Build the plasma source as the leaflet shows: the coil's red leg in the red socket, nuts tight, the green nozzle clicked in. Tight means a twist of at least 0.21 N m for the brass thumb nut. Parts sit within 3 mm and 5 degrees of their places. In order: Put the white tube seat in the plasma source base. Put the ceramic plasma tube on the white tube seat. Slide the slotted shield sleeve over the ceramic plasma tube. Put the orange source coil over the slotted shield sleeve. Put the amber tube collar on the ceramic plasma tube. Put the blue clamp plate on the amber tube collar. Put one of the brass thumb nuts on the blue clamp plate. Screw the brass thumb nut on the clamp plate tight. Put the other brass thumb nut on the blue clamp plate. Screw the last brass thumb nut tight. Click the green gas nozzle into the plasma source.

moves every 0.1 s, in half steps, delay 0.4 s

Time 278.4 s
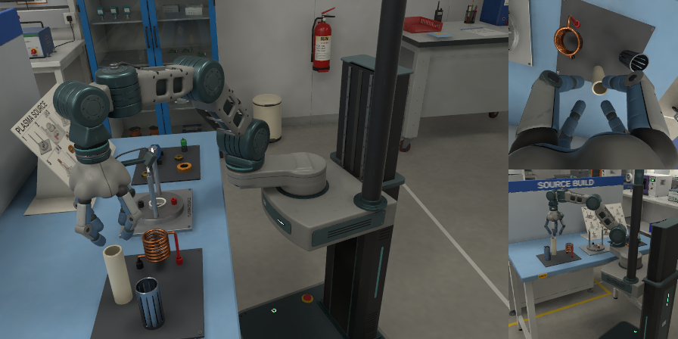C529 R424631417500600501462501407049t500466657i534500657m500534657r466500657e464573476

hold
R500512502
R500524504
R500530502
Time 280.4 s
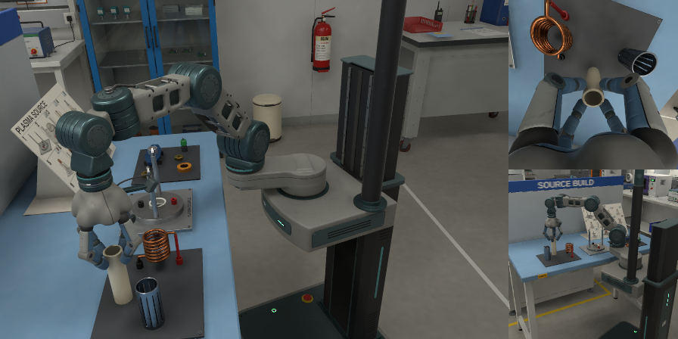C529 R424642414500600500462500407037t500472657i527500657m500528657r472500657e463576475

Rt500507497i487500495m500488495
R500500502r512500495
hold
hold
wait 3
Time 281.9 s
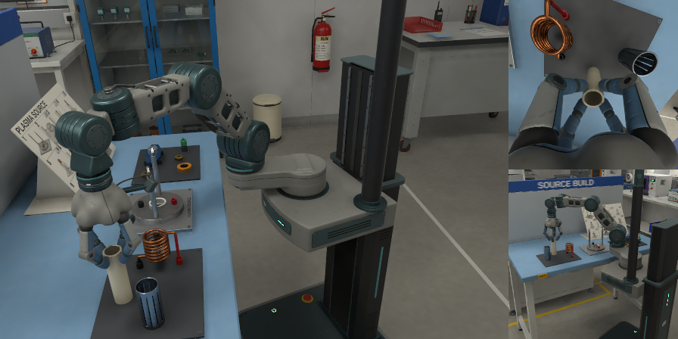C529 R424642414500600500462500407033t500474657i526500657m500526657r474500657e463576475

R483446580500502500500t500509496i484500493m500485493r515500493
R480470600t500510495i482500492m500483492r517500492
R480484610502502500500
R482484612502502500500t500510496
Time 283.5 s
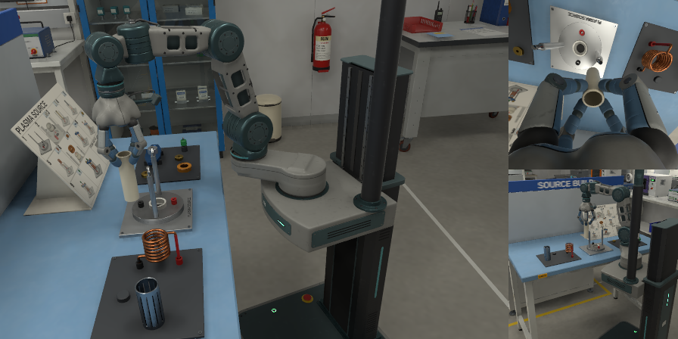C529 R415621485500600500458499409033t500474656i525500657m500526657r474500657e474561522

R506520504
hold
hold
R500498500
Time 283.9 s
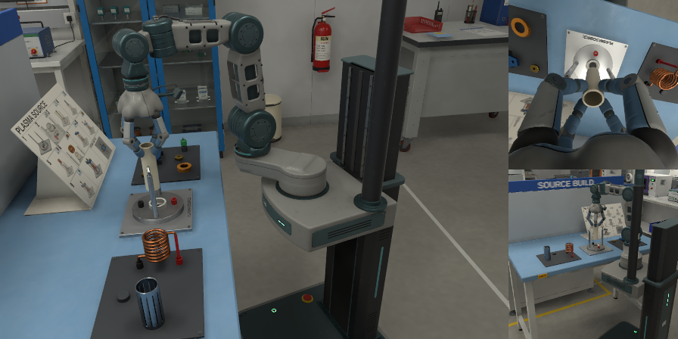C529 R425624497500600499458499409033t500474656i525500657m500526657r474500657e486559534

hold
R500508500
R502522500
R502532498
R502536500
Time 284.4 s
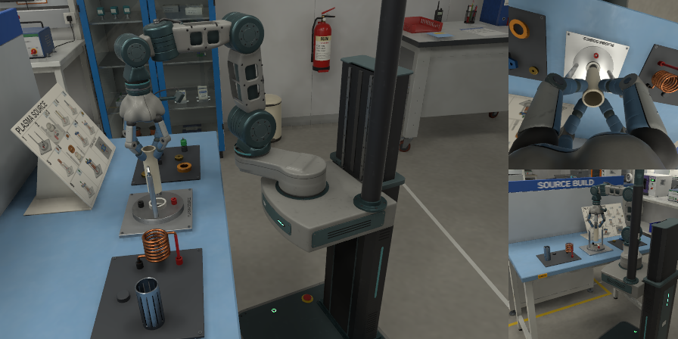C529 R425625497500600500458500409033t500474656i525500657m500526657r474500657e487559534

R502530500
R500522500
R500516500
R500514500
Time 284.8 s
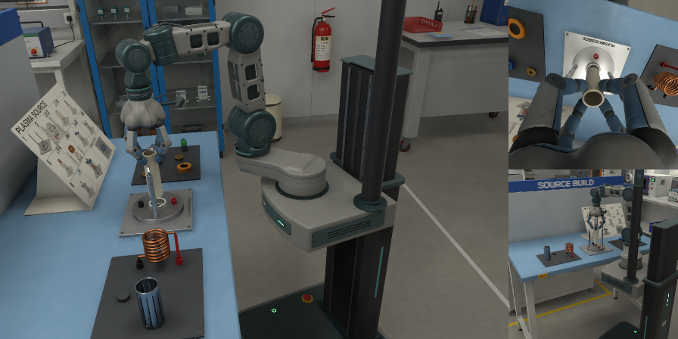C529 R425630497500600500458500409033t500474656i525500657m500526657r474500657e487559534

R500514500
R500516500
R500512500
hold
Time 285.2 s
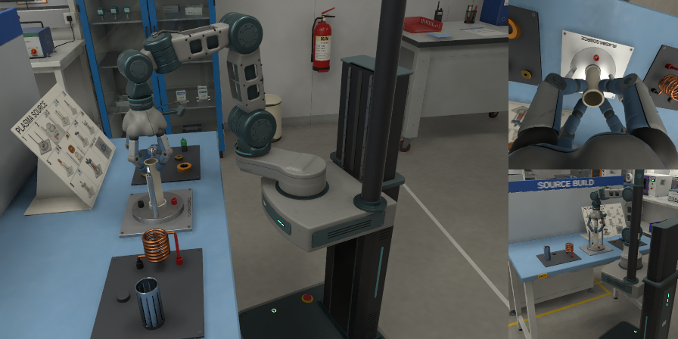C529 R425635497500600500458500409033t500474656i525500657m500526657r474500657e486559534

hold
hold
R500502500t500507497i487500494m501487494r513500494
Rt500502499i496500498m500496498r505500498
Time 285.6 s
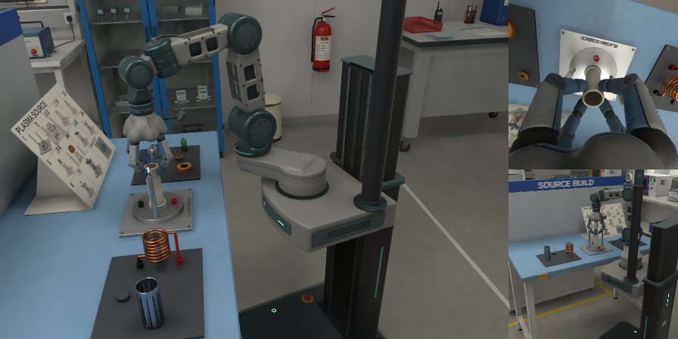C529 R425638497500600500458500409033t500474656i525500657m500526656r474500657e486559534

Rt500499500i501500500m500501500r499500500
Rt500497500i503500500m500503500r497500500
Rt500495500i505500500m500505500r495500500
Rt500493500i508500500m500507500r493500500
Rt500495501i506500501m500505501
hold
R500496500i501500500r499500500
R500480500
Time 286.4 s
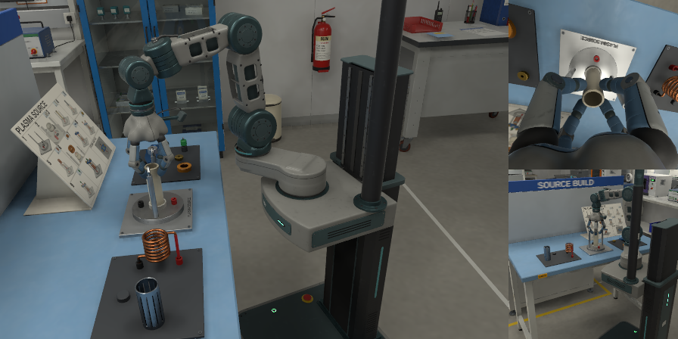C529 R425639497500600500458500409039t500471656i529500657m500529657r471500657e486559534

R500458498
R502432490
R506414478t500497500i503500500m500503500r497500500
R509416454
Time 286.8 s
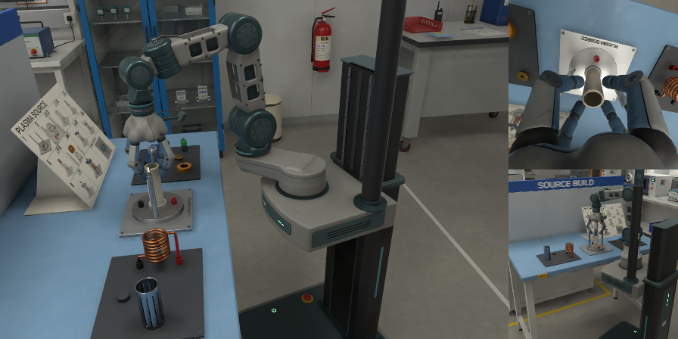C529 R425639497500600500458500409049t500466657i534500658m500534657r465500657e486559534

R513432428
R518460408502500500500t500499500
R520486396
R522504392
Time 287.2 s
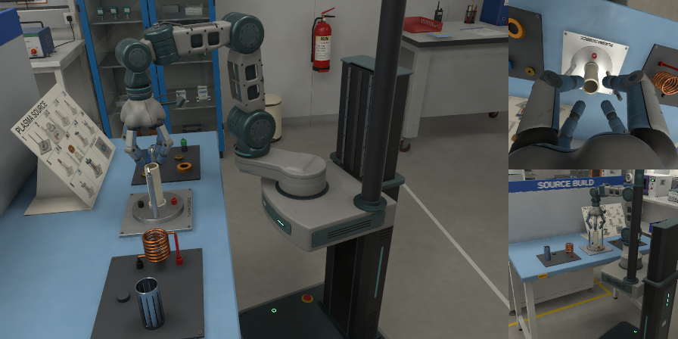C529 R426626495500600499458499409050t500465657i535500657m500535658r465500657e487559533

R522512392e471510443
R522520394e469512443
R520524396e473514438
R520526394e477512434
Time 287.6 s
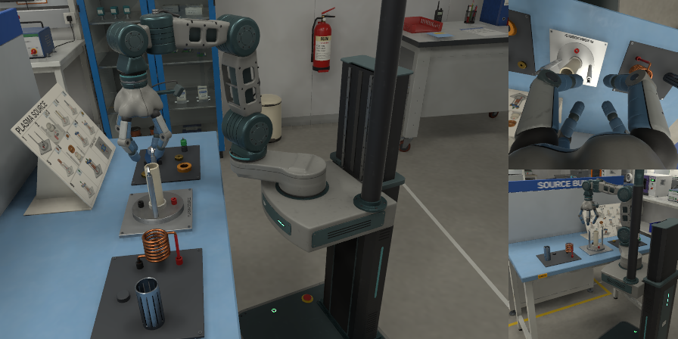C529 R429616478500600500458500409055t500463657i537500657m500537658r462500657e483559524

R520530394
R520532398
R518534400
R520534398
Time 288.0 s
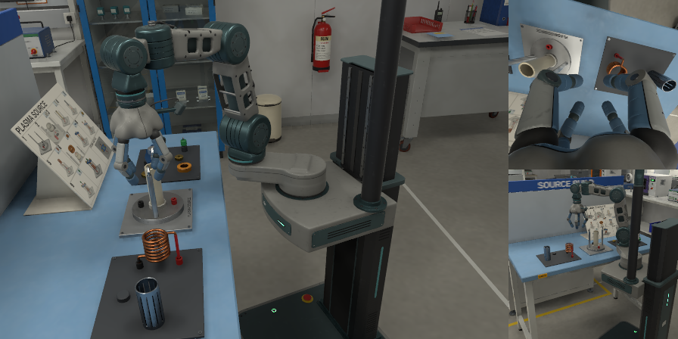C529 R433620456500600501458501409055t500463657i537500657m500537658r462500657e477561511

R520534398
R520536398
R520538400
R518538406
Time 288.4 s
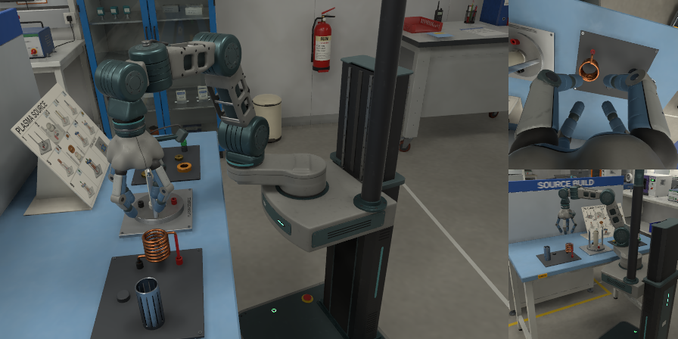C529 R437626433500600501458501409055t500463657i537500657m500537658r462500657e473564495

R517538416
R511536440
R507530464
R502516486
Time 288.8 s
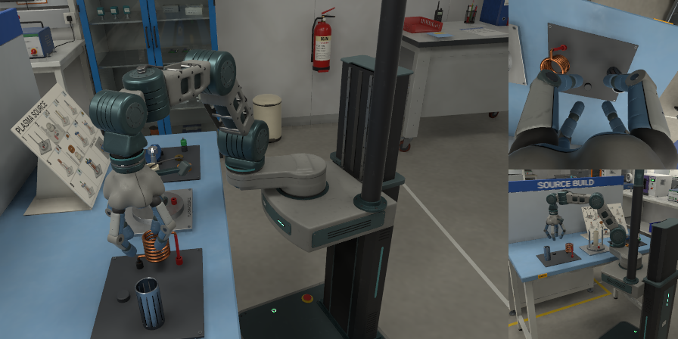C529 R442634412500600501458501409055t500463657i537500657m500537658r462500657e471570477

hold
hold
hold
R502510502
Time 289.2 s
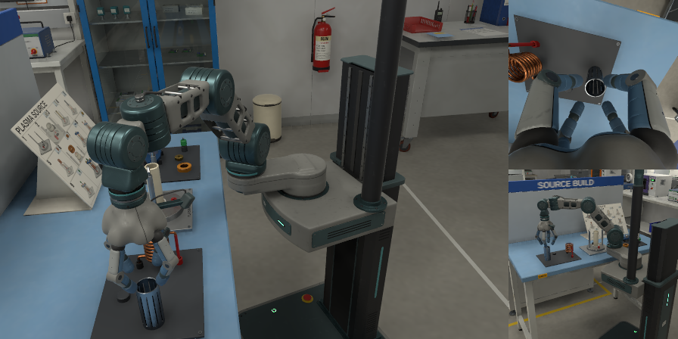C529 R444641398500600501458501409055t500463657i537500657m500537658r462500657e471576465

R502522502
R500528502
R500526502
R500524500e496510502
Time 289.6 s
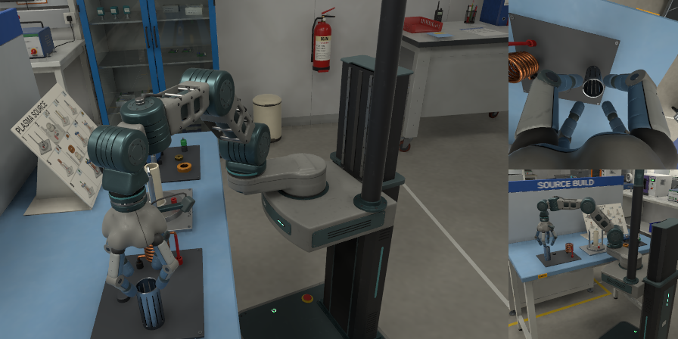C529 R444642398500600500458500409055t500463657i537500657m500537658r462500657e471576465

R500520500e496512502
R500512500
hold
hold
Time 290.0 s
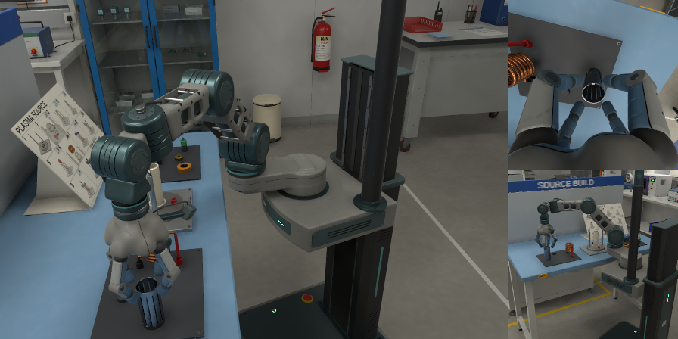C529 R444647398500600500458500409055t500463657i537500657m500537658r462500657e471577465

Rt500505500i495500500m500495500r504500500
hold
Rt500505500m500495500r504500500
Rt500505500i495500500m500495500r504500500
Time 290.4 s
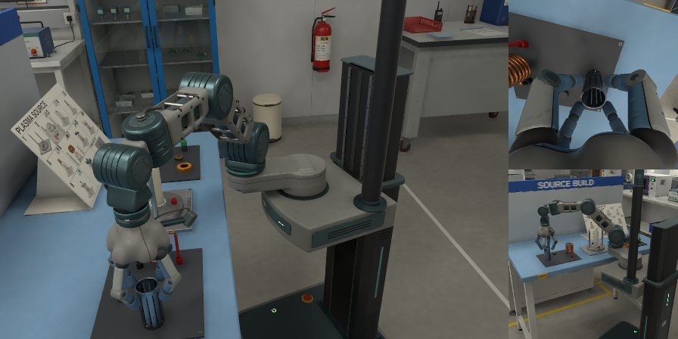C529 R444650398500600500458500409055t500463657i537500657m500537658r462500657e471578465

Rt500505500i495500500m500495500r504500500
Rt500505500m500495500r504500500
Rt500500499i500500501m500500499r504500501
Rt500502499i497500499m500496498r502500499
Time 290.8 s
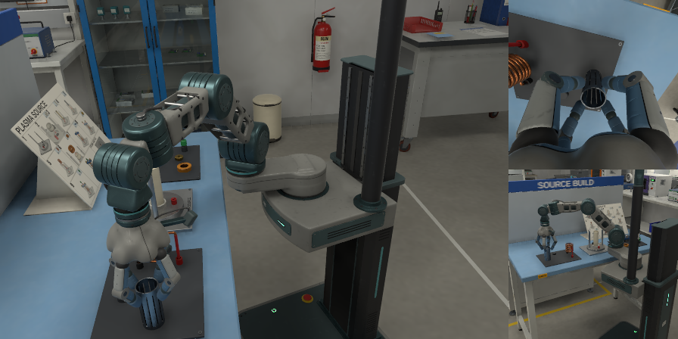C529 R444650398500600500458500409045t500468657i532500657m500532658r466500657e471578465

Rt500506497i491500496m500489496r507500497
Rt500510497i486500494m500484495r512500495
Rt500511496i484500493m500482493r514500494
Ri485500494m500483493
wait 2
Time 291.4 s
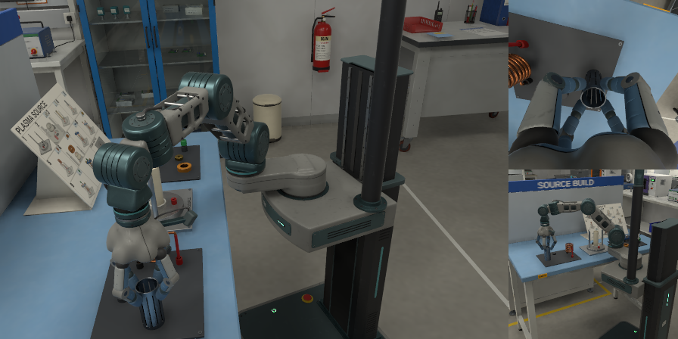C529 R444650398500600500458500409040t500471657i529500657m500530658r470500657e471578465

R500480500
R498456504
R496432518
R493420536
R487422562
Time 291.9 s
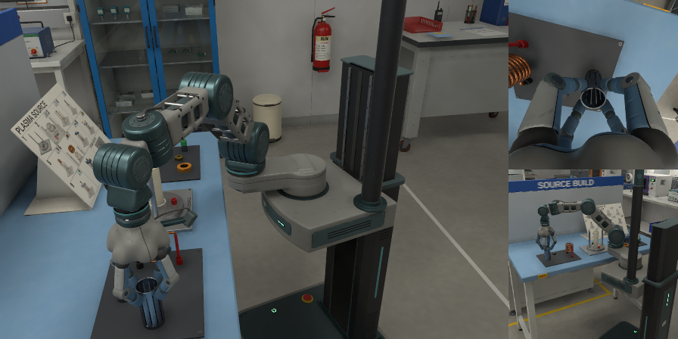C529 R444650398500600500458500409039t500472657i528500657m500529658r470500657e471578465

R483436584
R482444594
R482446594
R482446594
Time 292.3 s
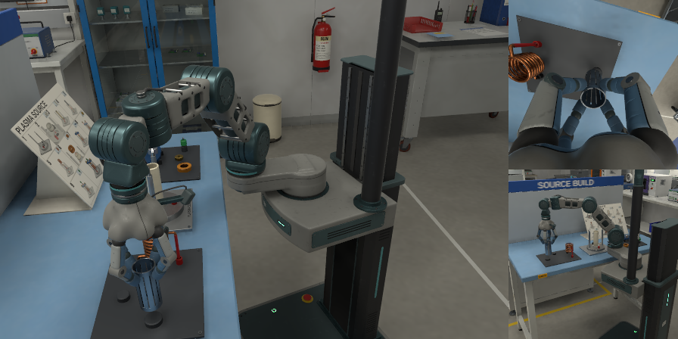C529 R444637402500600500458500409039t500472657i528500657m500529658r470500657e471574468

R482446596e501482576
R480446596
R480448596
R482448594
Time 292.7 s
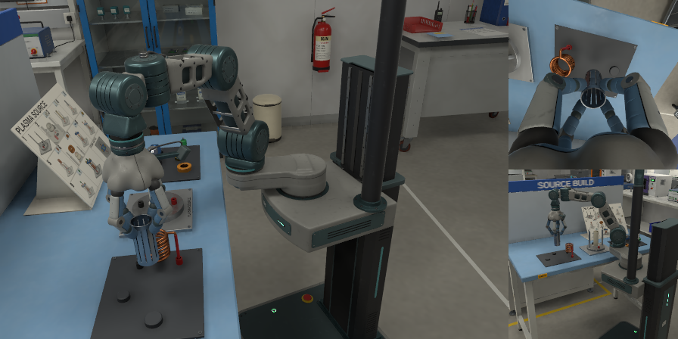C529 R440625420500600500458499409039t500472657i528500657m500529658r470500657e473567484

R482448594
R480452598
R478458600
R480466602
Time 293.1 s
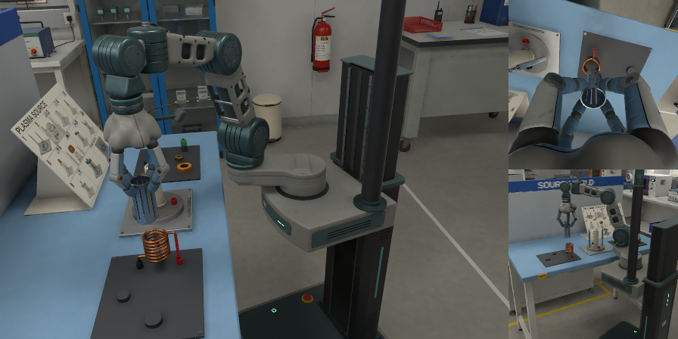C529 R436614440499600500458499409039t500472657i528500657m500529658r470500657e474563500

R478472604
R478482606
R478492606
R480504602
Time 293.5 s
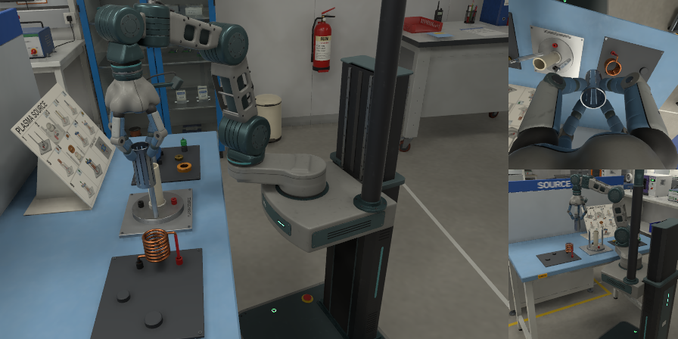C529 R432604461500600500458500409039t500472657i528500657m500529658r470500657e478560513

R482512592
R487520564
R493524536
R498516512
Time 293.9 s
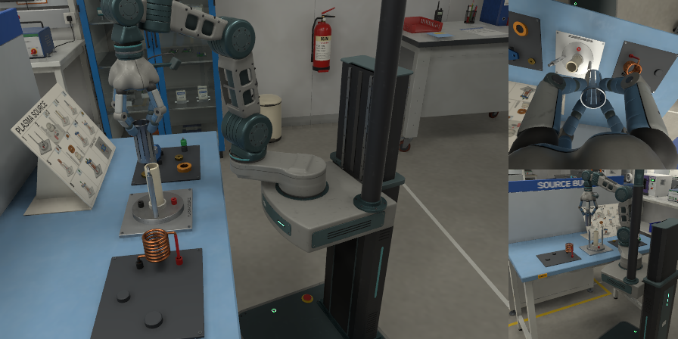C529 R428600483500600500458500409039t500472657i528500657m500529658r470500657e482559525

R500506504
R500500500
hold
hold
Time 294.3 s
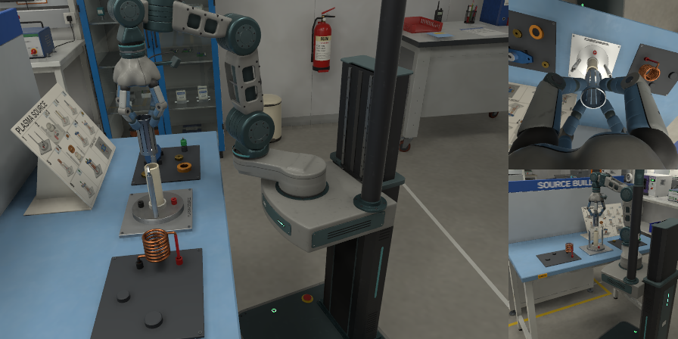C529 R425604497500600500458500409039t500472657i528500657m500529658r470500657e485559532

hold
R500518500
R500536498
R500542498
R500534498
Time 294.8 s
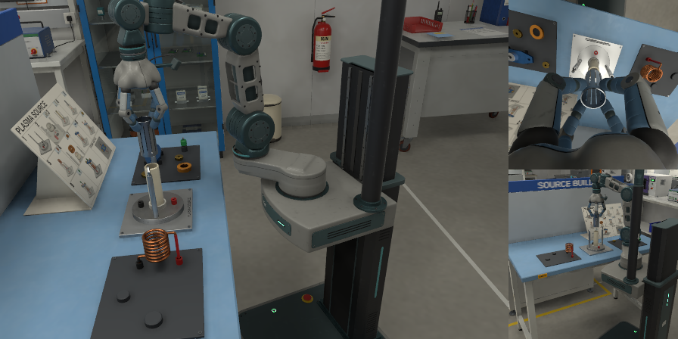C529 R425605498500600500458500409039t500472657i528500657m500529658r470500657e485559532

R500526500
R500522500
R500532500
R500546500e500500512
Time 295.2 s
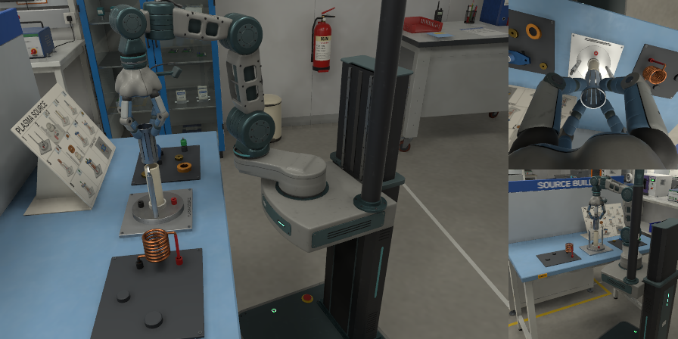C529 R425611498500600500458500409039t500472657i528500657m500529658r470500657e486559533

R502558502
R502564502
R500566500
R500566500
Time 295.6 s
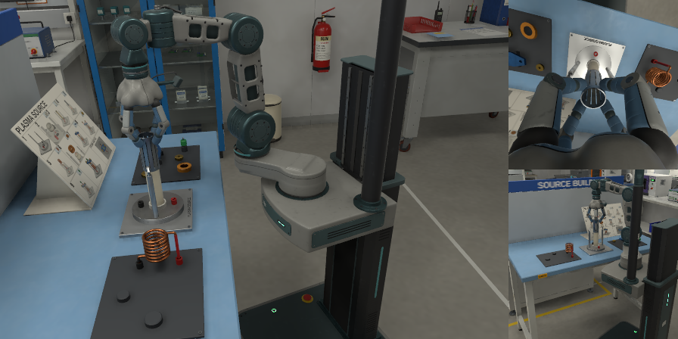C529 R425617497500600500458500409039t500472657i528500657m500529658r470500657e487559534

R502558502
R500550500
R500538500
R500526500
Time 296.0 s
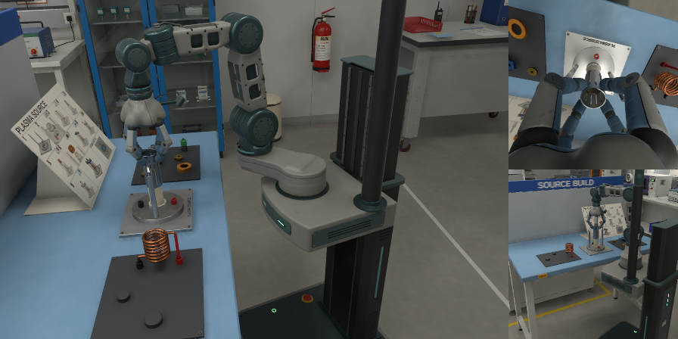C529 R425630497500600501458500409039t500472657i528500657m500529658r470500657e486559535

hold
R500502500
hold
hold
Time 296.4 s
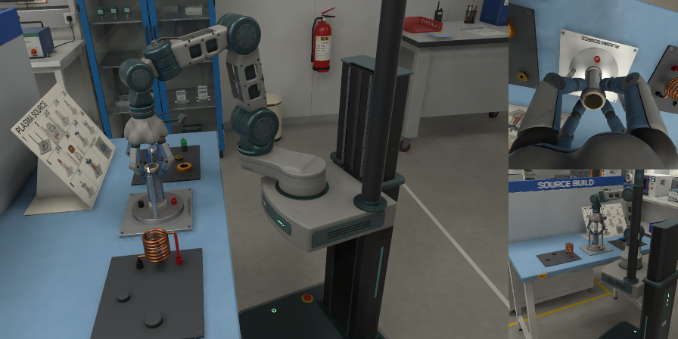C529 R425641498500600500458500409039t500472657i528500657m500529658r470500657e485559535

hold
Rt500507498i489500496m501487495r511500496
Rt500502500i496500499m500496499r504500499
Rt500499500i501500500m500501500r499500500
Rt500497500i503500500m500503500r497500500
Rt500495500i505500500m500505500r495500500
Rt500492500i508500500m500507500r492500500
Rt500494500i506500500r495500500
Rm500503500
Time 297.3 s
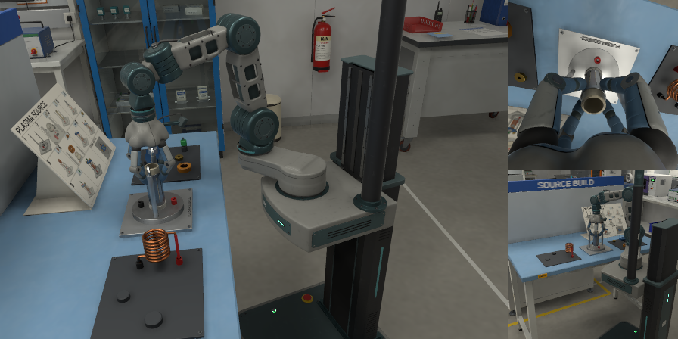C529 R425642498500600500458500409041t500471658i529500657m500531658r470500657e485559535

R500498500
R500482500
R500460500
R500432500
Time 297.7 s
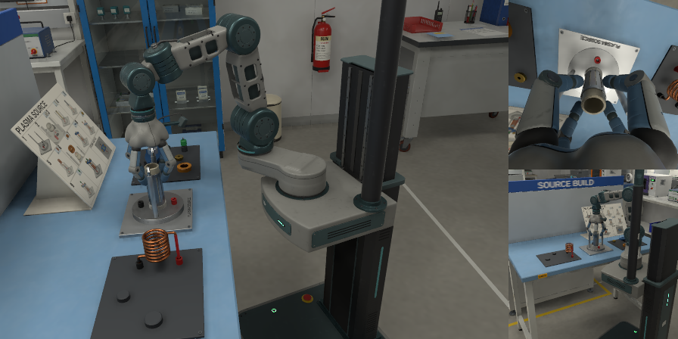C529 R425642498500600500458500409055t500463658i536500657m500537658r463500657e485559535

R502414496t500494500i506500500m500506499r494500500
R506412476500502500500t500493500i508500500m500507499r492500500
R511426452500506500500t500494500m500506500
R517468426500508498500
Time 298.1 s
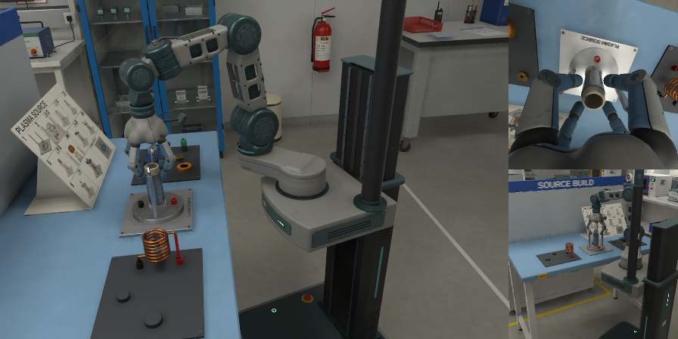C529 R425638498500600500458500409056t500462658i537500657m500538658r463500657e485559535

R520508408500510498500i501500500
R522532402500510500500
R524538400500510500500
R524540402500510500500
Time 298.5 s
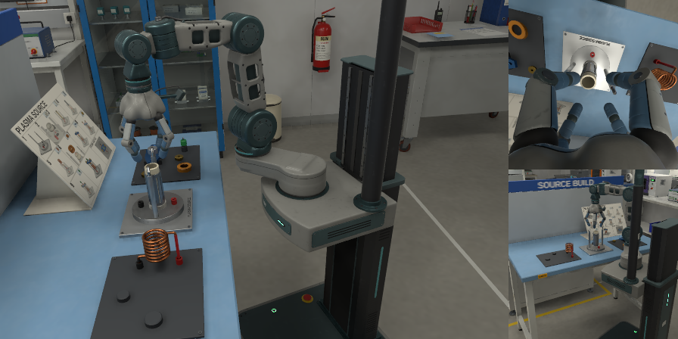C529 R426621493499600500456499410069t500456658i544500657m500544657r456500657e487559533

R522540404500510500500
R522540404500510500500
R522538404498510500500e475514440
R520540410498510500500
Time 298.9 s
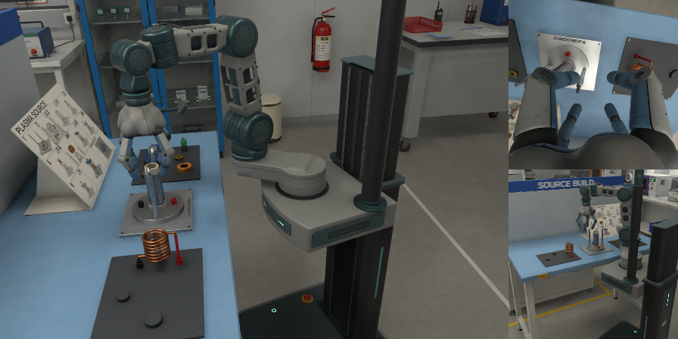C529 R431625473500600500450500413070t500455658i545500657m500545658r455500657e482559524

R519542422498508500500
R513540444498506500500
R507532470
R502518492
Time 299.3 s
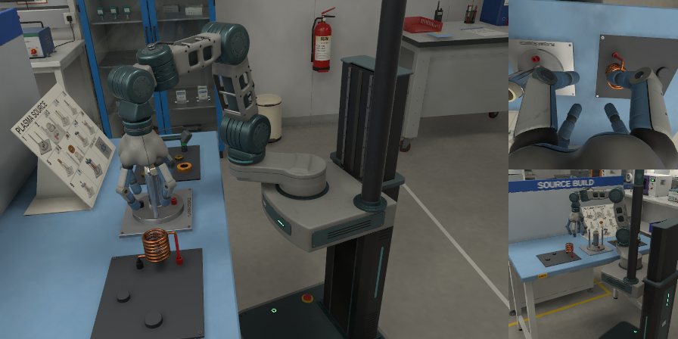C529 R435634453500600501443501418070t500455658i545500657m500545658r455500657e477561511

hold
R500500498
hold
hold
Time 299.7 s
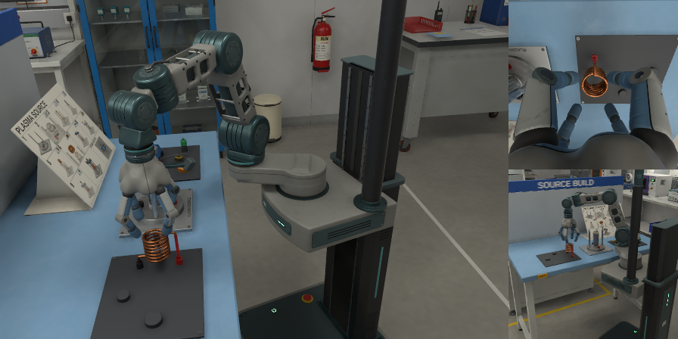C529 R438642440500600501439501420070t500455658i545500657m500545658r455500657e474564501

R500512502
R502526502
R502532502
R500530500
